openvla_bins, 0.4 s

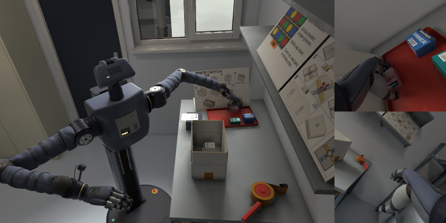R -183 355 931, 56 71 43, 82 -40 -41, 88, tips 15 -5 124, 21 99 125, 4 99 125, -13 99 122, -28 99 105. L 499 -21 1827, 8 82 57, -98 16 -10, 73, tips 15 -3 124, 24 -90 125, 6 -91 125, -10 -40 66, -21 -39 59. Base. Camera 1095, -8 -82 -57

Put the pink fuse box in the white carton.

128 128 128 128 128 128 235 128 128 128 128 128 128 128 128 128 128 128 128 128 128 128 128 128 128 128 128 128 148 128 123 128 128 133 128 128 133 128 128 128 128 128 128 128 128 128 128
